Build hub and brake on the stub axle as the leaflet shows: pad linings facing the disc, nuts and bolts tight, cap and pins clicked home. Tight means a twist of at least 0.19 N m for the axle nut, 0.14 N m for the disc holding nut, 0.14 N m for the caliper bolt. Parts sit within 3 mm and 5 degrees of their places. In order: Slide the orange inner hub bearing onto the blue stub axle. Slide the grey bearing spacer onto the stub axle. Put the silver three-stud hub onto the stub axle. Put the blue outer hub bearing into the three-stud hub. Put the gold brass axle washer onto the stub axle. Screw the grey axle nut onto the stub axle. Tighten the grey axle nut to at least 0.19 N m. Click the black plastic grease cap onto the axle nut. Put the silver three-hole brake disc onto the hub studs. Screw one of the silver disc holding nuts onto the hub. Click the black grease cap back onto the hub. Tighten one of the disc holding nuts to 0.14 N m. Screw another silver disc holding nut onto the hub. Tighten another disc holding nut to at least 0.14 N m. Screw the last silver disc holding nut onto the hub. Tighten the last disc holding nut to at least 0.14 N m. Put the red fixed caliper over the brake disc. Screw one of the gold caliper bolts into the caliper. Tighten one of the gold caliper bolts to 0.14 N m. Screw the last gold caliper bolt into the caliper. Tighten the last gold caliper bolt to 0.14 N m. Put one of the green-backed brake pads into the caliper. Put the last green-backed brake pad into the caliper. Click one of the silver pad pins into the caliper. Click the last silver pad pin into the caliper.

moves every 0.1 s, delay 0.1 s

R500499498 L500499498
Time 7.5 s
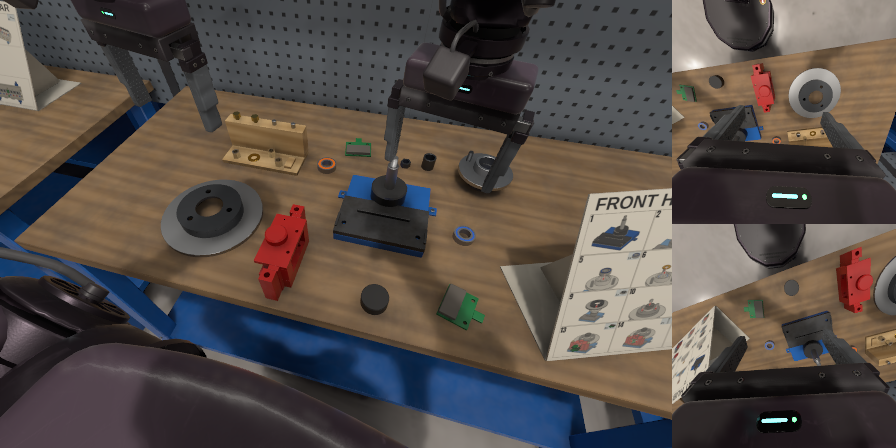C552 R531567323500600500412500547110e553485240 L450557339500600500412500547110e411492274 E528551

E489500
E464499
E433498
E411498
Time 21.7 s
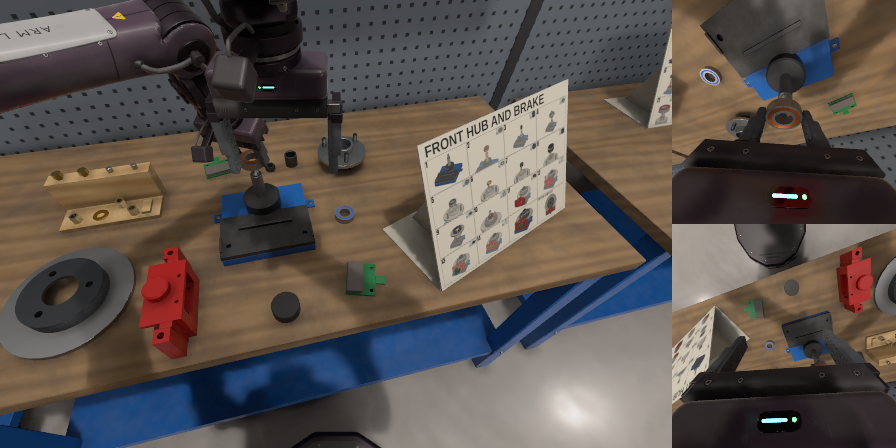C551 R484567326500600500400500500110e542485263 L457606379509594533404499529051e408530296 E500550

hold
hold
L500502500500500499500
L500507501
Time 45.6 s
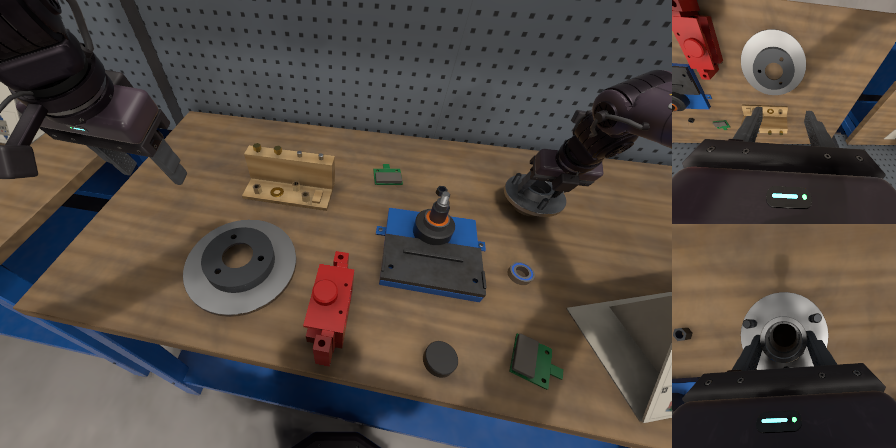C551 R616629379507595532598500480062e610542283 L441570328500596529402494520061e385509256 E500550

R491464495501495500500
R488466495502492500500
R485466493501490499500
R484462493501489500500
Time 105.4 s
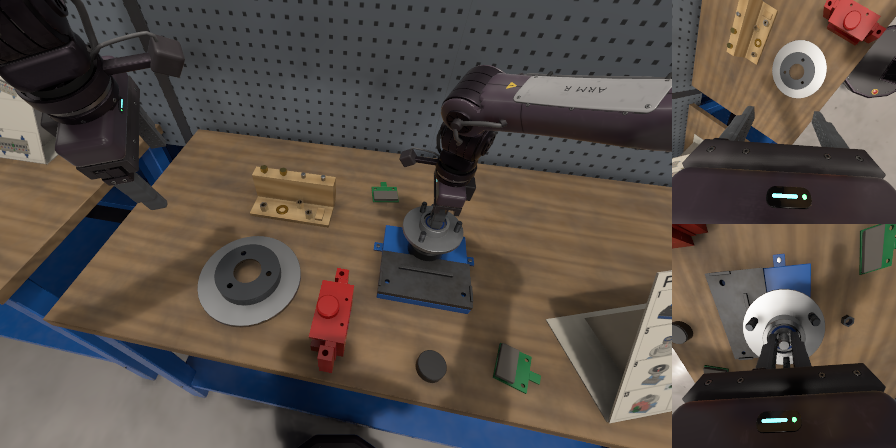C551 R554633359500600500520500598019e589535299 L442571328500596529521529407084e387509258 E500550

R500504498
hold
hold
hold
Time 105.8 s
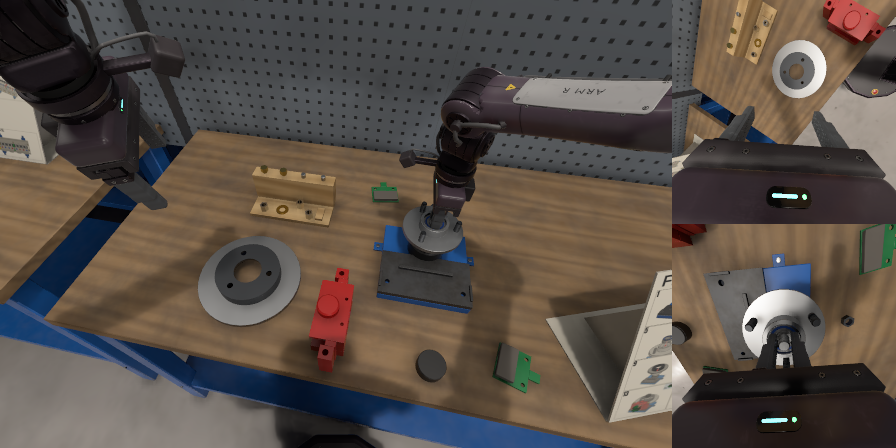C551 R554633360500600500520500598019e589535299 L442571328500596529521529407084e387509258 E500550

R500496498 L503505506500498499500
R500487498 L505511514501496497470
R500475499 L508519523501493495500
R501467497 L511525529502491493500
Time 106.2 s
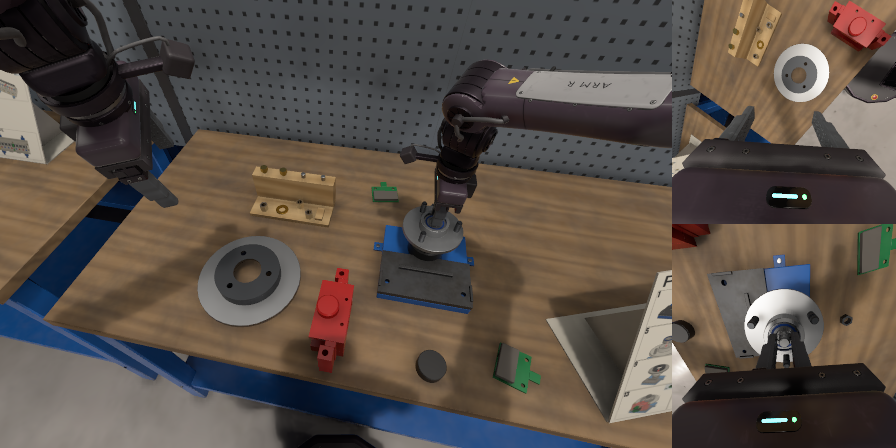C551 R554628359500600500520500598019e590533298 L444576334502595530529528408079e388510262 E500550

R502461489502500500500e509478487 L513531536502489491500
R503457479505500500500 L515535541502488490500
R505453472507500500500 L516537543502487490500
R506451469508501500500 L517537544502487490500e517515534
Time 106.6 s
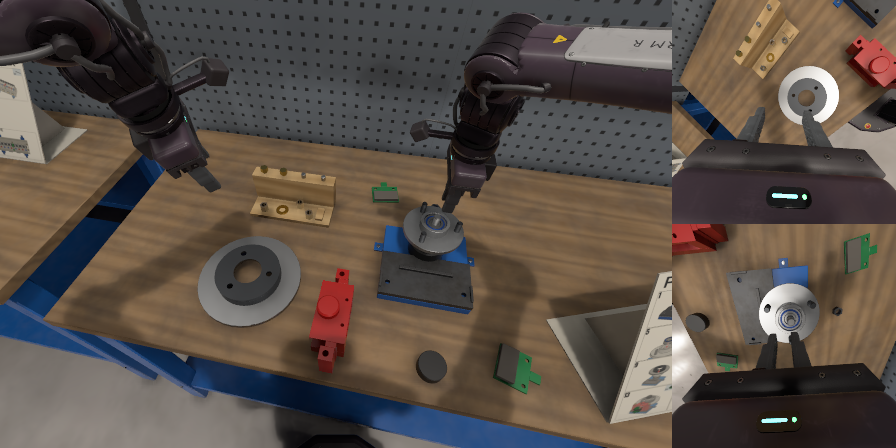C551 R555610351500600507520493598019e599523288 L450591352510594532548524416054e393515275 E500550

R506451468508501500500e523477465 L516537545501487489500e520518534
R505451468508501500500e518475462 L515537545501487489500
R504451468507501500500e515477461 L514538545501487489500
R504453469507500500500e513484464 L515537544501487489500
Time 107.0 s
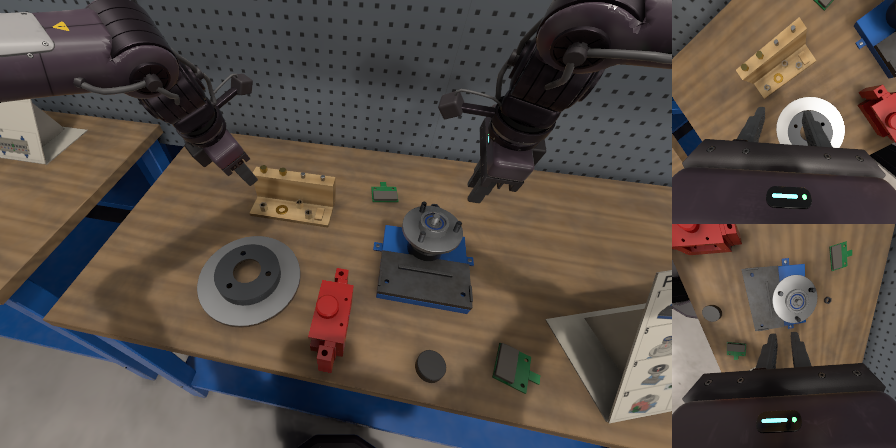C551 R557588338500598520521480596019e608513270 L457608372518592535567515427054e401524289 E500550

R504458472506500500500e512491470 L515536544501488489500
R504465477505501500500e509495477 L515536543501488489500
R502475483504501500500 L513534536500490491500
R501484489502500500500 L510530527500493493500
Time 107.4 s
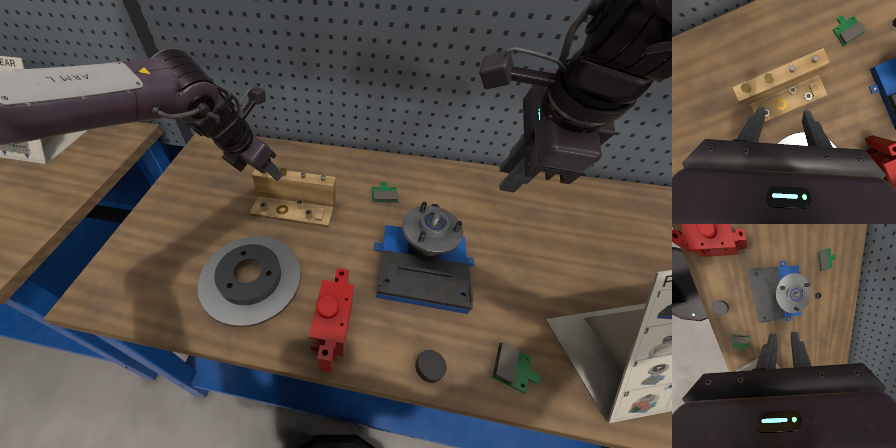C551 R559573328500596529522472593019e613511258 L463624391525589538580503440054e411538301 E500550

R500491494 L505524515501495496500
L501518505
L500508501
L499501499
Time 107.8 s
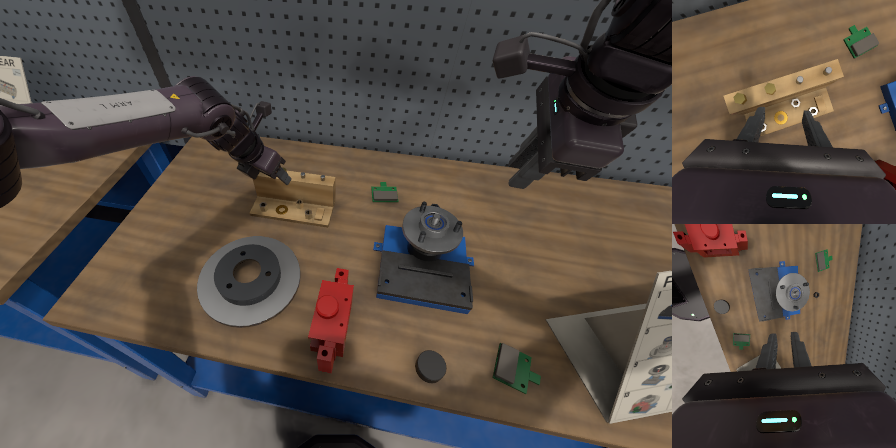C551 R559571327500596529522471593019e613511257 L465633395526588540583501444054e415544303 E500550

hold
hold
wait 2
L499500499
L498500499
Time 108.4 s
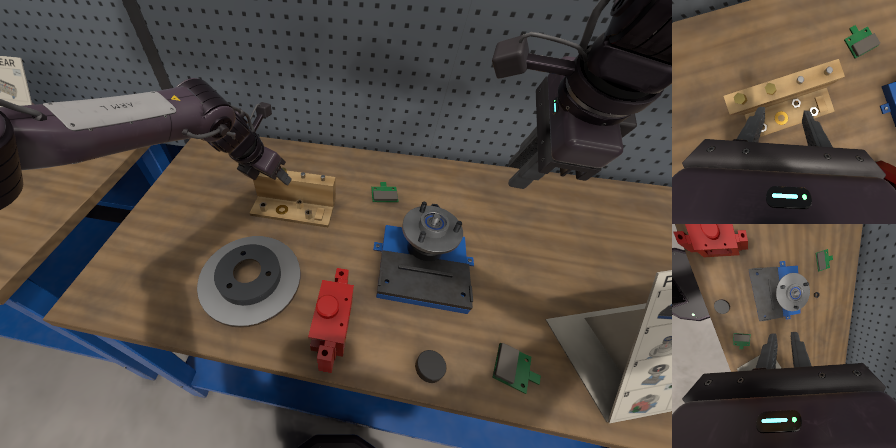C551 R559571327500596529522472593019e613511257 L465633395526588540583501443054e415544303 E500550

R499499498
hold
L499499499
hold
R499500499 L499501499500499499500
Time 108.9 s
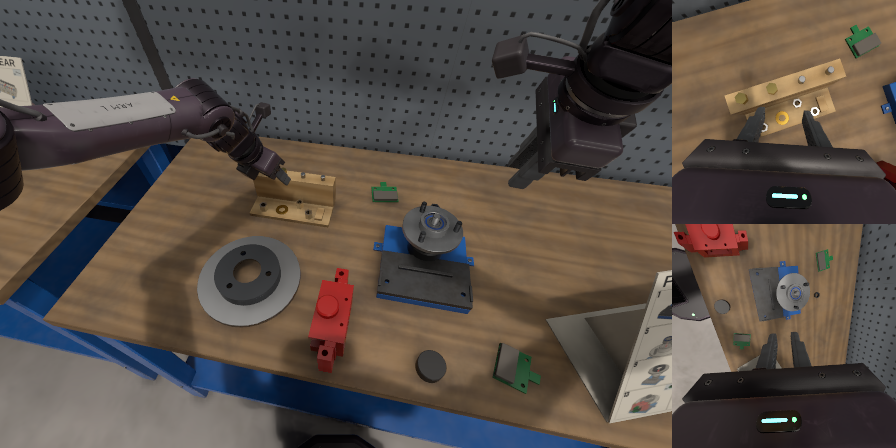C551 R559571327500596529522472593019e613511257 L464633395526588540582501443054e415544303 E500550

L499507499500497499500
L498514499499496499500
L499520499499497499500
L500524499500498500500
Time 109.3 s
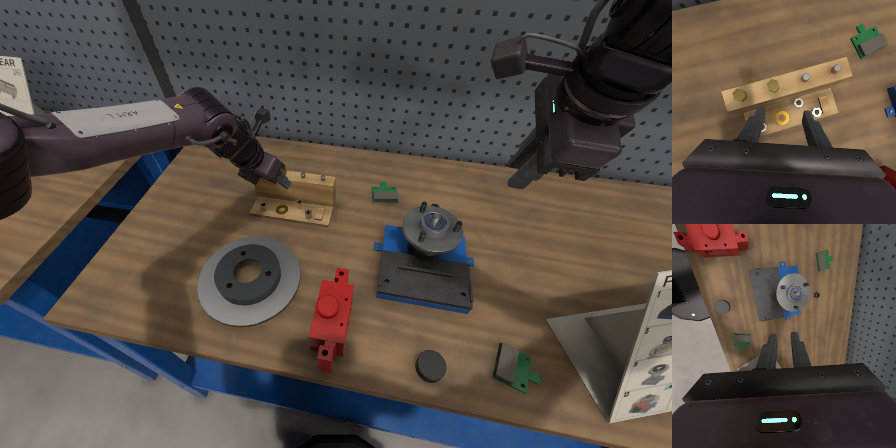C551 R559571327500596529522472593019e613511257 L464639396526588540585499447054e416548304 E500550

L500527498
L499527498
L499527498
L500526499
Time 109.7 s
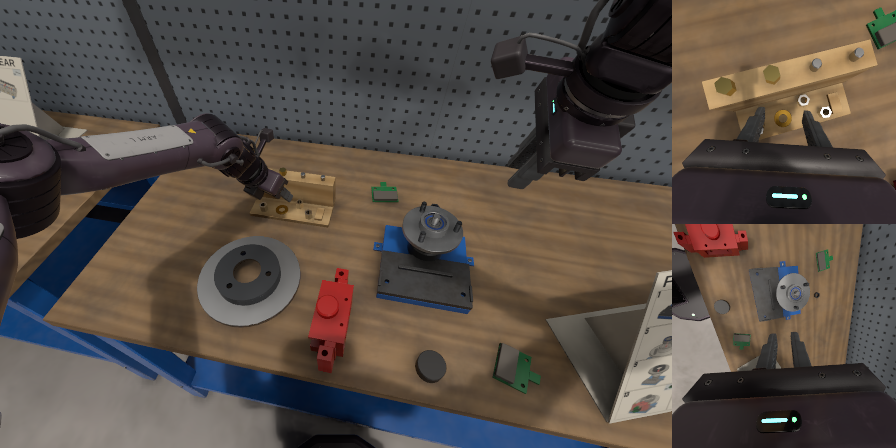C551 R559571327500596529522472593019e613511257 L464651396525588540585499448054e418555305 E500550

L499523498
L499518498
L500512499
L500507499
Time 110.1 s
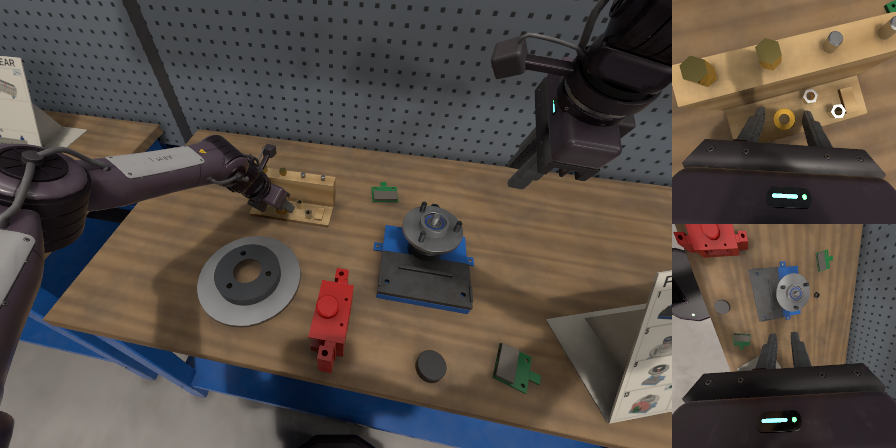C551 R559571327500596529522472593019e613511257 L464660395525588540585499448054e421561305 E500550

hold
L499500498
L499500498500500500460
L499500498500500500460
L499500498500500500460
hold
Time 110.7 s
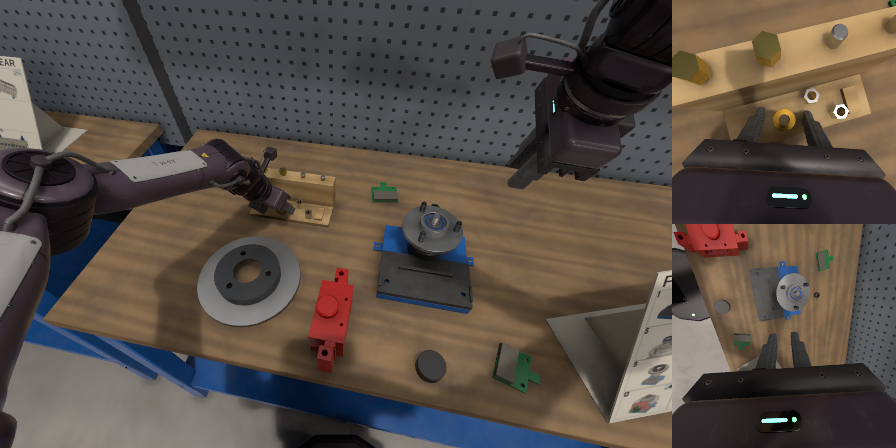C551 R559571327500596529522472593019e613511257 L464660396525588541585500448054e421561305 E500550

L500500498500500500460
L501500498500500499466
hold
hold
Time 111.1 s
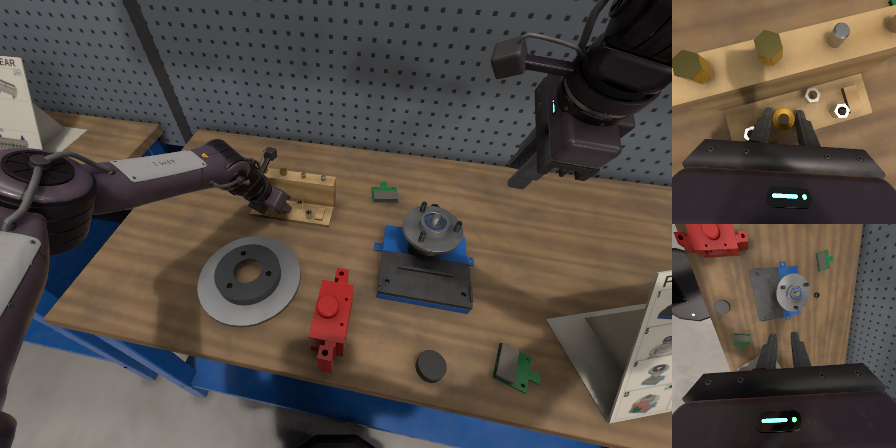C551 R559571327500596529522472593019e613511258 L464660396526588541585499448033e421561305 E500550

hold
hold
L500492498
L500482498
L499469500
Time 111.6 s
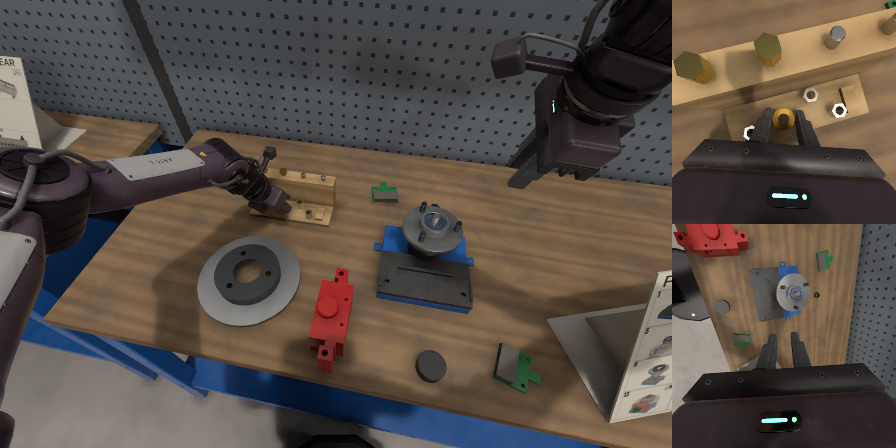C551 R559571327500596529522472593019e613511257 L464657395526588541585499448033e419559305 E500550

L499460499
L499450499
L500444499e496467497
L500443499e498467496
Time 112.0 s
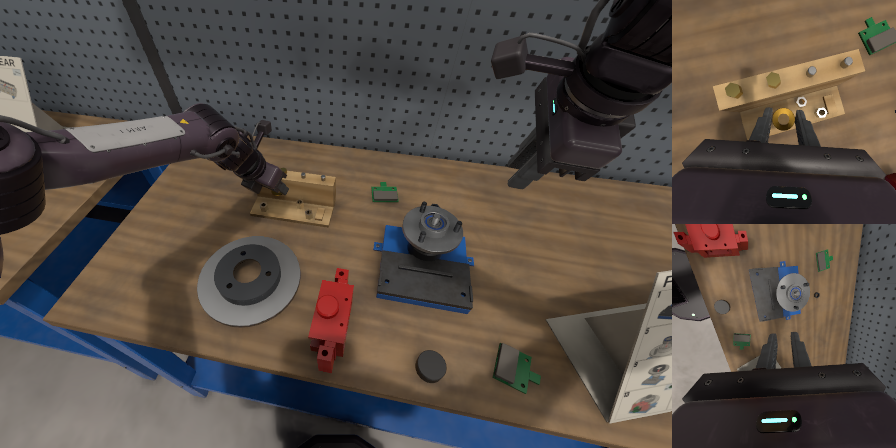C551 R559571327500596529522472593019e613511257 L464637396526587541585499448033e415546303 E500550

L500444499e500471496
L499450498e500477496
L499458498
L500470499
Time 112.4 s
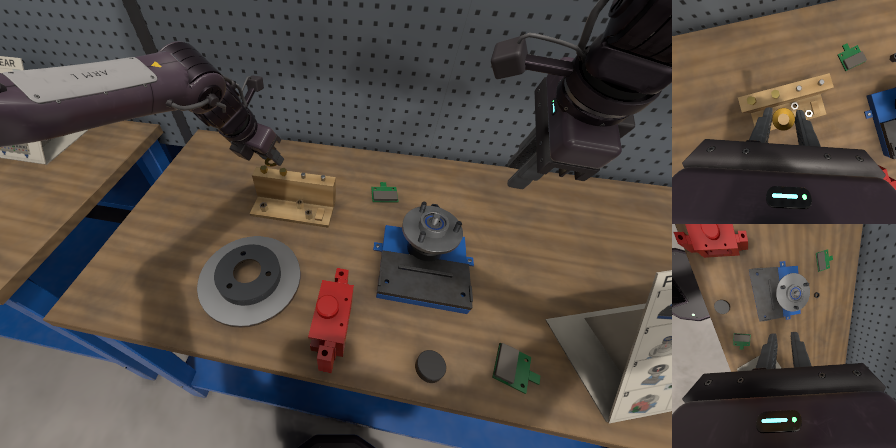C551 R559571327500596529522472593019e613511258 L464615395526588541585499448033e413535301 E500550

L500481499
L500490499
hold
hold
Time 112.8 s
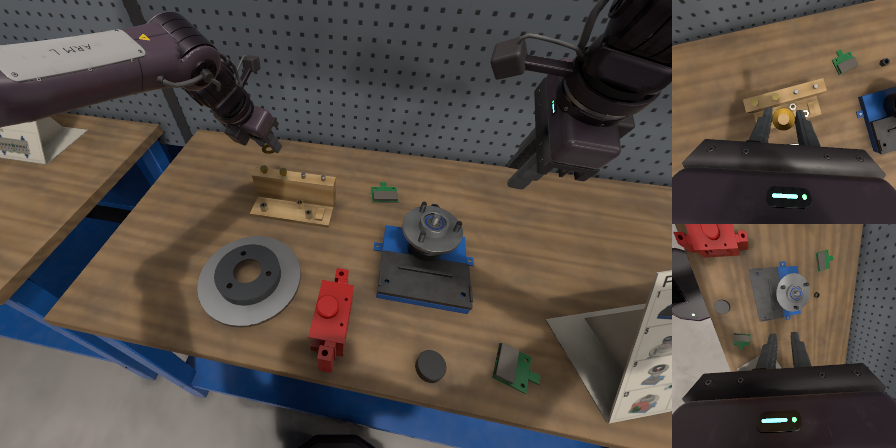C551 R559571327500596529522472593019e613511257 L464610396526588540585499448033e413533300 E500550

hold
R500501498 L499502499
R500507498e499508502 L499508498e504510502
R499516499e499517502 L500516498e504519502
R499522499e499522502 L500522499e504524503
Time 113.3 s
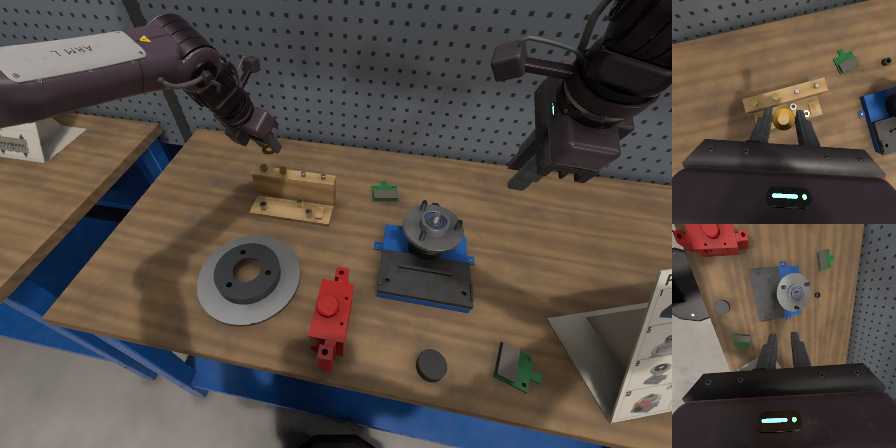C551 R559571327500596529522472593019e613511258 L464610396526588541585499448033e413533300 E500550

R500525499e500522503 L499524500e504525503
R500523499e500521502 L499523499e503524503
R499519499e499520502 L500520498e503522502
R499514498e498518501 L500515497e503520501
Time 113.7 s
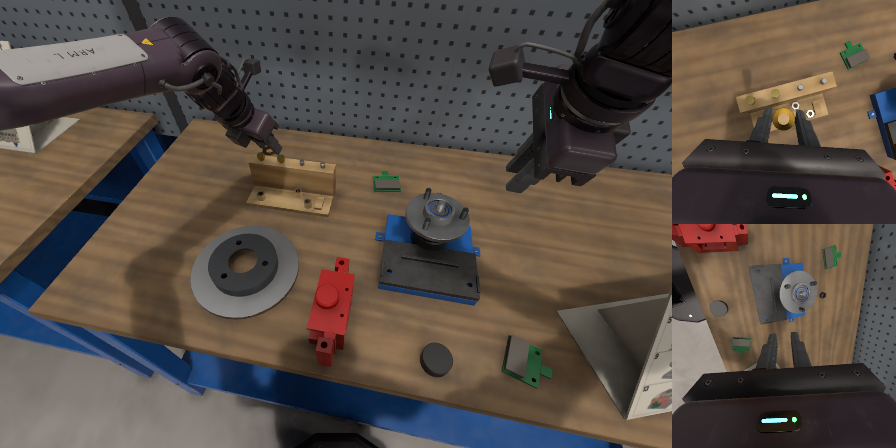C551 R559572327500596529522472593019e614511258 L464611396526588541585499448033e413533300 E500550

R499508498e498512501 L499507498e504514501
Re498503502
hold
hold
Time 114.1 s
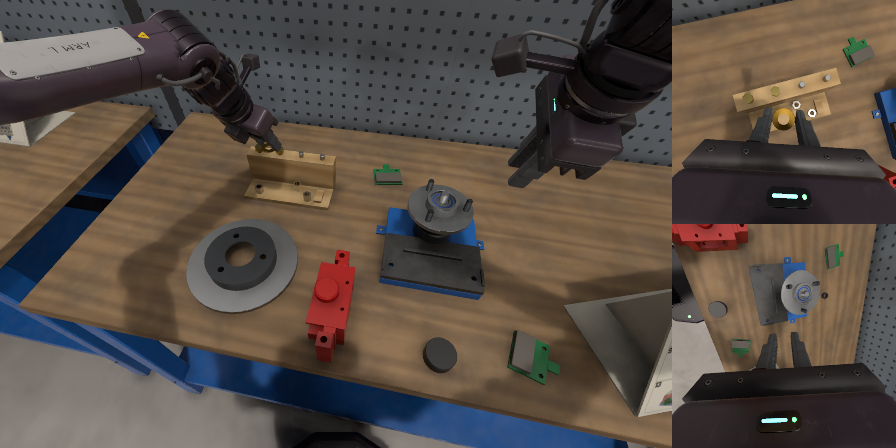C551 R559571327500596529522471593019e613511257 L464609396526588541585499448033e413532300 E500550

hold
L507499496500501501500
L516498492500503501500
L527497488500504500500
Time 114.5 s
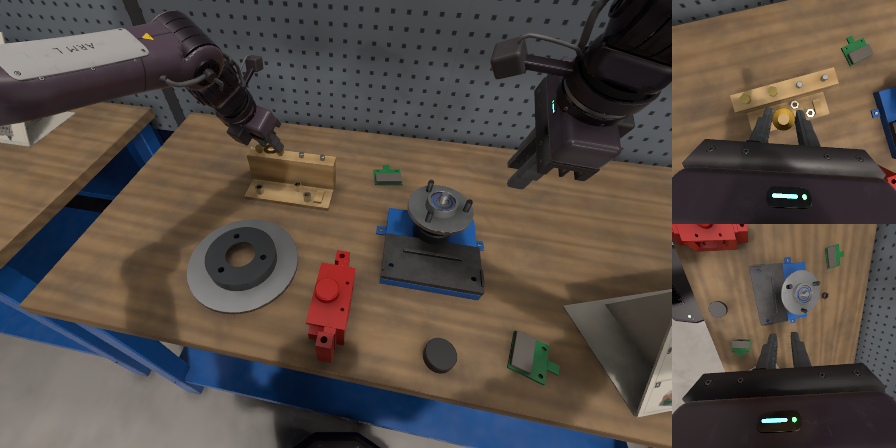C551 R559571327500596529522472593019e613511257 L467609394526588540584500446033e414532300 E500550

L536497484499506500500
L544496481499508500500
L550495479500508500500
L553495478500509500500
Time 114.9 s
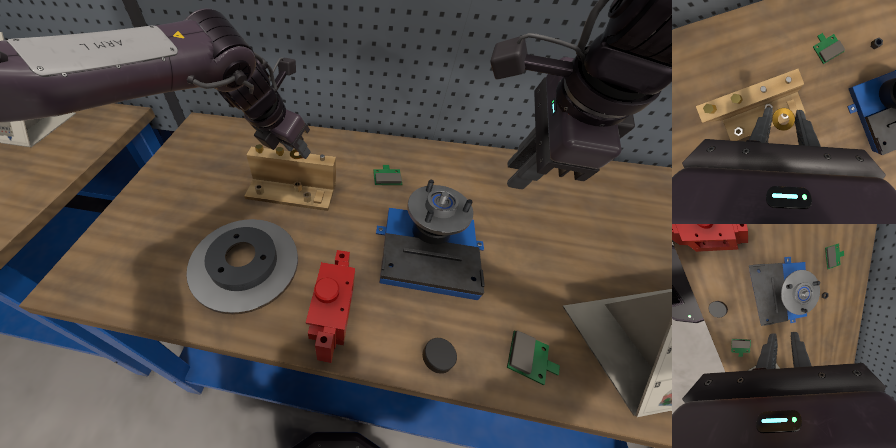C551 R559571327500596529522472593019e613511258 L486608387530588536578499438033e420531302 E500550

L553496478500509500500
L553495478500509500500
L552495478500509500500
L552495478500509500500
